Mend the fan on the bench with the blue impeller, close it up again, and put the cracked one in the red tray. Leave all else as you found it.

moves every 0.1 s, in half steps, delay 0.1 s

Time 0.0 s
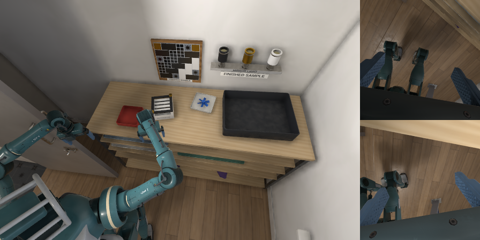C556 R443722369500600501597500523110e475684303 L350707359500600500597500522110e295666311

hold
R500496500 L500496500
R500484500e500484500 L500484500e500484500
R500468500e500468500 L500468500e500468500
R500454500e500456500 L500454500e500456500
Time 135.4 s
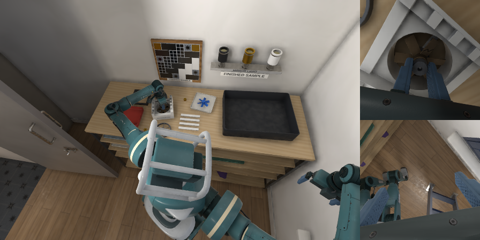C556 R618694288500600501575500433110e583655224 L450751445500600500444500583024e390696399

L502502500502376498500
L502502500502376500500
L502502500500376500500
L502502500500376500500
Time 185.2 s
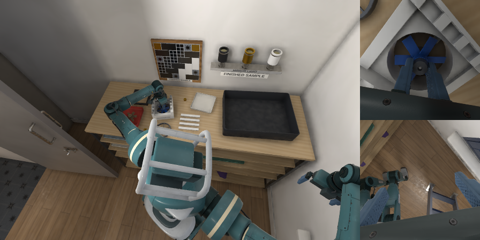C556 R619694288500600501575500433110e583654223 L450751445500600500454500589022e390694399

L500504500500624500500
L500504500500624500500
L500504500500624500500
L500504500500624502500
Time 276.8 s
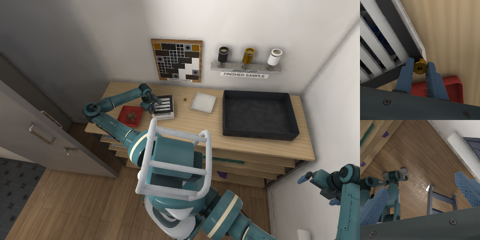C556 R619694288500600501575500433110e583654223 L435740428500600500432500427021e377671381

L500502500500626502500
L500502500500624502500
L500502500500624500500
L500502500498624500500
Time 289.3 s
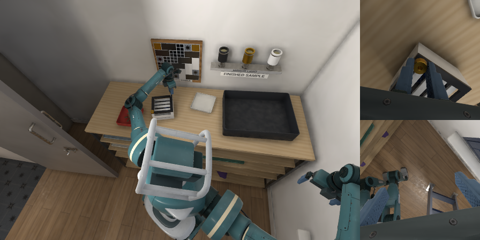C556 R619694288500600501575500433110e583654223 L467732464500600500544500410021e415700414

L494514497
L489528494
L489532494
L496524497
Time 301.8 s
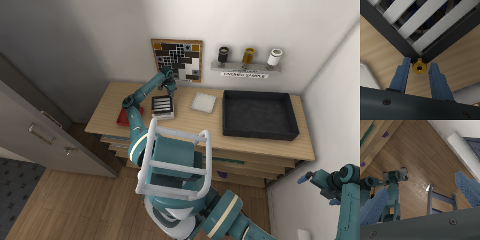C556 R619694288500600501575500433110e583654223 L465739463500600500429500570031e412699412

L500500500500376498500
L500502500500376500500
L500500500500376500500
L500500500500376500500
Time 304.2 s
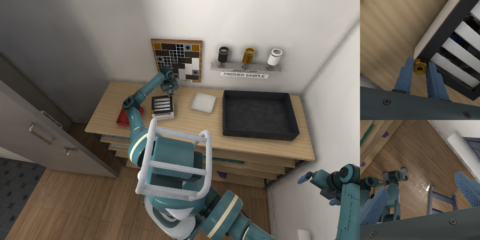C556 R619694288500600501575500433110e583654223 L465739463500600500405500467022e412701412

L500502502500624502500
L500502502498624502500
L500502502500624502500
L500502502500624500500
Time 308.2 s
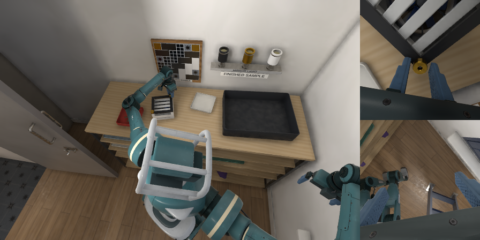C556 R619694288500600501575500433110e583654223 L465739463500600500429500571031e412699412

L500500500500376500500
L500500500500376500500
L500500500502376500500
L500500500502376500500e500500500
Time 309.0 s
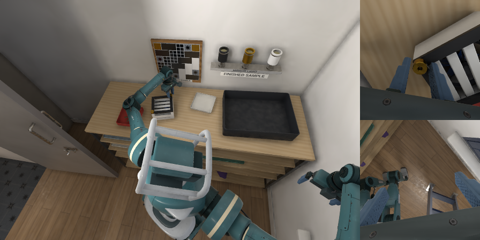C556 R619694288500600501575500433110e583654223 L465739463500600500445500417031e412701412

L502500500500376500500
L500500500500376500500
L500500500500402500469
L500500500500448500500
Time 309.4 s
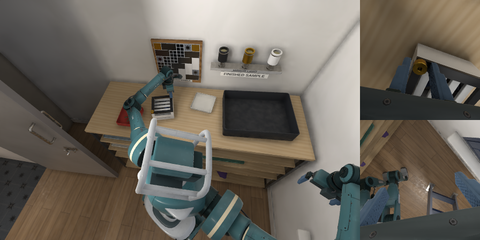C556 R619694288500600501575500433110e583654223 L465739463500600500528500404031e413702412

L500500500
hold
hold
hold
L500502500500528500500
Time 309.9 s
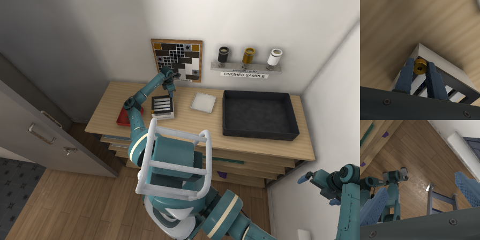C556 R619694288500600501575500433110e583654223 L465739463500600500541500409021e413702412

L500502500500574500500
L500502500500610500500
L500502500500622500500
L500502500500624500500
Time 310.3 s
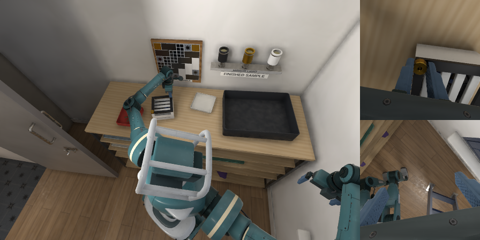C556 R619694288500600501575500433110e583654223 L465739463500600500486500401021e413702412

L500502500500624500500
L500502502500624502500
L500504502500624502500
L500502502500624500500
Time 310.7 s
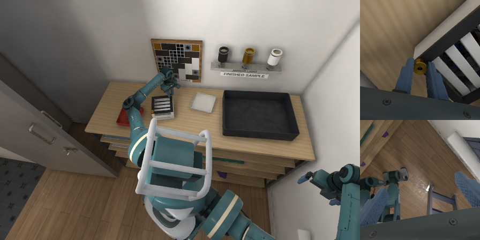C556 R619694288500600501575500433110e583654223 L465739463500600500415500448021e412701412

L500502500498624500500
L500502500498624500500
L500502500500624500500
L500502500500624500500
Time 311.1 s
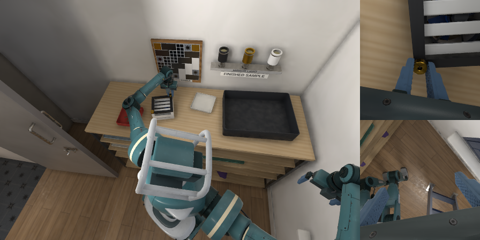C556 R619694288500600501575500433110e583654223 L465739463500600500405500533021e412700412

L500502500500626500500
L500502500500626500500
L500502500500624502500
L500502500500624502500
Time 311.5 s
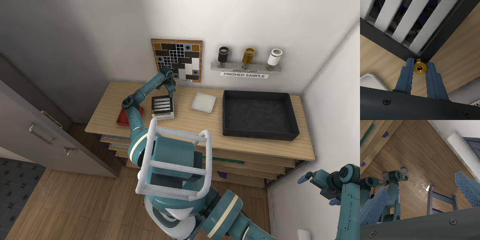C556 R619694288500600501575500433110e583654223 L465739463500600500466500594021e411699412

L500502500500624502500
L500502500498624500500
L500502500498624500500
L500502500498624502500
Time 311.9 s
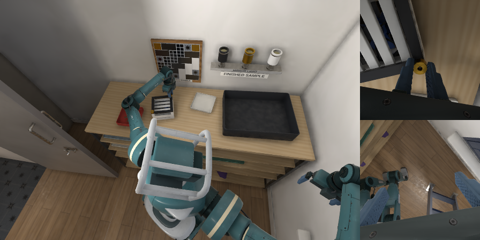C556 R619694288500600501575500433110e583654223 L465739463500600500551499586021e411699412

L500502500500624502500
L500502500500624502500
L500502500500624502500
L500502500498626502500
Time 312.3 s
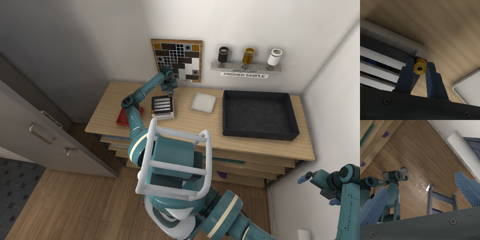C556 R619694288500600501575500433110e583654223 L465739463500600501599500515021e411698412

L500502500500624502500
L500502500500598502500e498492500
L500502500500550500500
L500502500500514500500
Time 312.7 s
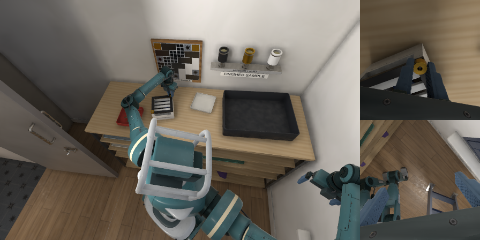C556 R619694288500600501575500433110e583654223 L465739463500600500582500443021e411697412

hold
hold
L500502500500500500511
hold
hold
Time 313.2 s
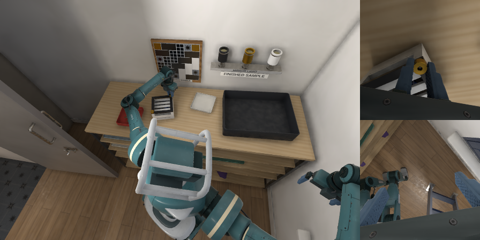C556 R619694288500600501575500433110e583654223 L465739463500600500581500441022e411697412

hold
L500500500500476500500
L500498502500434500500
L502498502500402500500
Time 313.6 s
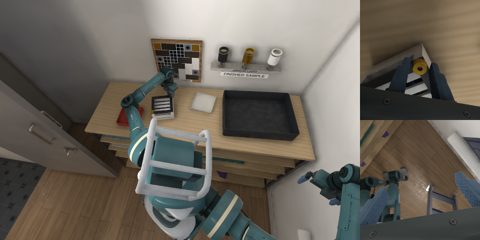C556 R619694288500600501575500433110e583654223 L465740463500600500584500446032e411697412

L502498500500392500500
L500500500500390500500
L498500500500390500500
L500500500500390500500
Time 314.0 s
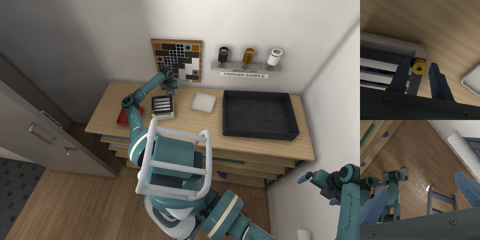C556 R619694288500600501575500433110e583654223 L466739463500600500599500515032e411698412

L500500500502390500500
L500500500502390500500
L500500500500390500500
L500500500500390500500
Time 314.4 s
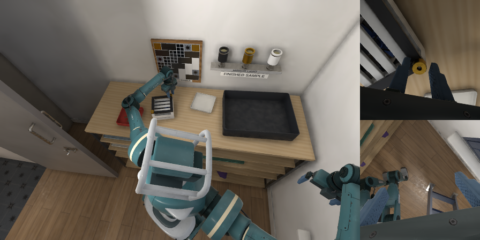C556 R619694288500600501575500433110e583654223 L465739463500600500559500581032e411698412

L500500500500390500500
L500500500502390500500
L500500500502390500500
L500500500500390498500
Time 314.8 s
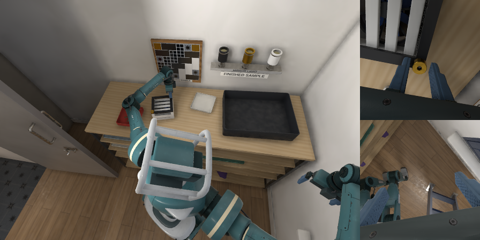C556 R619694288500600501575500433110e583654223 L465739463500600500484500599032e412699412

L500500500500390498500
L500500500500414500488
L502500498500456500500
Le496492499
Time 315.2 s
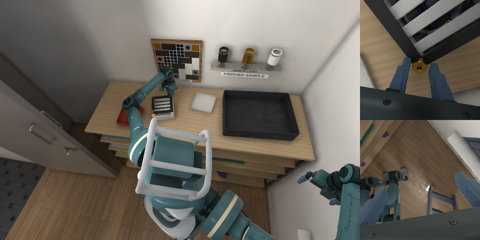C556 R619694288500600501575500433110e583654223 L465739463500600500423500563027e412700412

L500500500
L500502500500524500500
L500502500500568500500
L500502500500602500500
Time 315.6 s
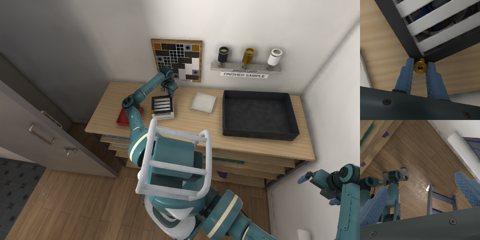C556 R619694288500600501575500433110e583654223 L466739463500600500422500563021e412699412

L500502500500614502500
L500502500500614502500
L500502500500614500500
L500502500498616500500
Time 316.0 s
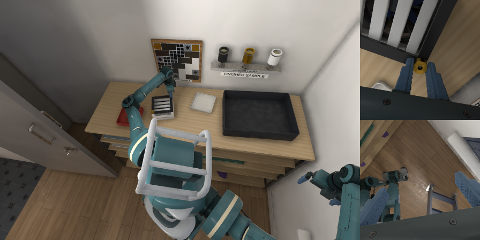C556 R619694288500600501575500433110e583654223 L466739463500600500487500599021e412698412

L500502502498616500500
L500502502500614500500
L500502502500614500500
L500502502500602500500
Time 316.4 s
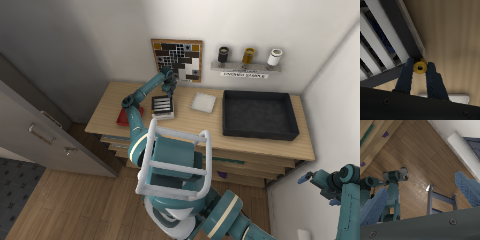C556 R619694288500600501575500433110e583654223 L466740463500600500564500577021e411698412

L500502502500576500500
L500502502500556500500
L500502502500550500500
L502502500500538500500
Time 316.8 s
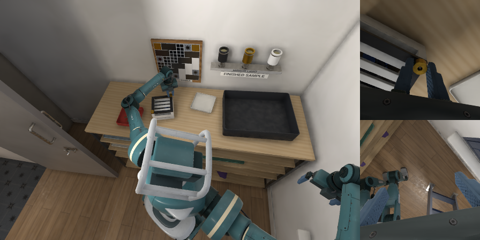C556 R619694288500600501575500433110e583654223 L465740463500600500596500529023e411698412

L502500500500520500500
hold
hold
L500500500500500500510
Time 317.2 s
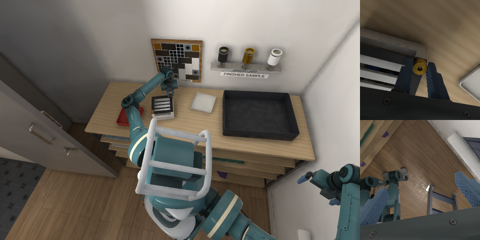C556 R619694288500600501575500433110e583654223 L465740463500600500599500512023e411698412

L500500500500500500508
hold
hold
L500496500
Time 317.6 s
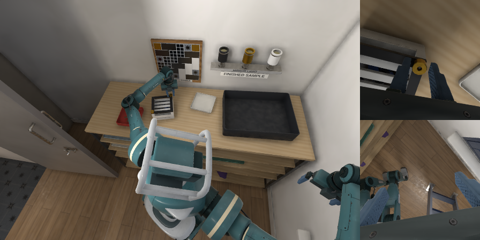C556 R619694288500600501574500433110e583654223 L466740463500600500599500511030e411698412

L500476500
L500454498500498500500
L497436481500486500500
L492432458500470500540
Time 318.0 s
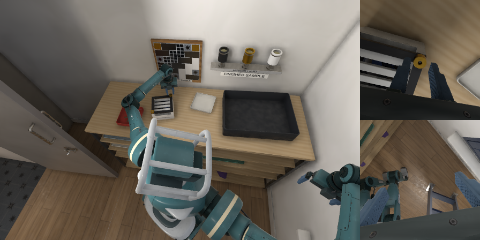C556 R619694288500600501575500433110e583654223 L465733463500600500599500513030e412697413

L487442427500448500540
L483458402500430500540
L479470389500420500540
L479474389500422500540
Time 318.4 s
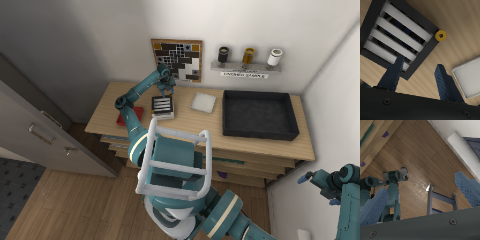C556 R619694288500600501575500433110e583654223 L462722447500600501586500551056e404693409

L484480406498434500540
L489488431498450500540
L494496463498472500500
hold
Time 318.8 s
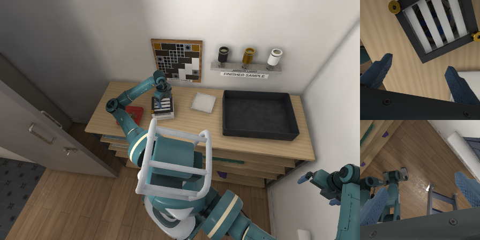C556 R619694288500600501575500433110e583654223 L459719429499600501557499582092e394690403

hold
hold
L500500500
hold
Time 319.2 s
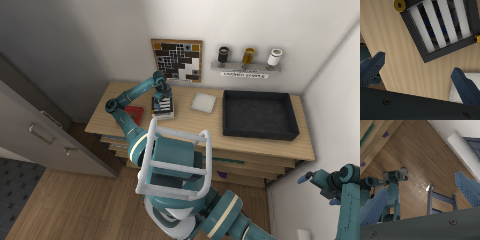C556 R619694288500600501575500433110e583654223 L459719429500600500556500583110e393690402

hold
hold
hold
hold
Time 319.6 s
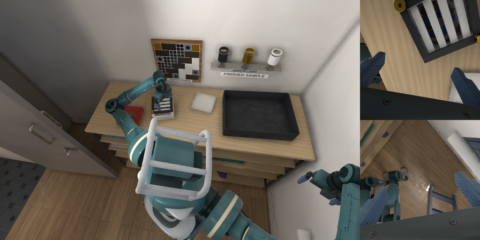C556 R619694288500600501575500433110e583654223 L459719429500600500556500583110e393690402

hold
hold
hold
hold
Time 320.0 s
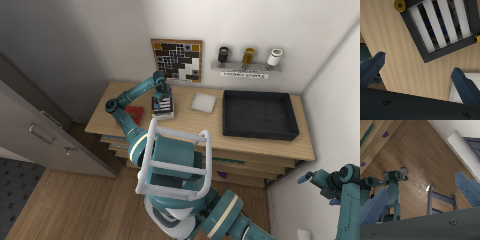C556 R619694288500600501575500433110e583654223 L459719429500600500556500583110e393690402

done
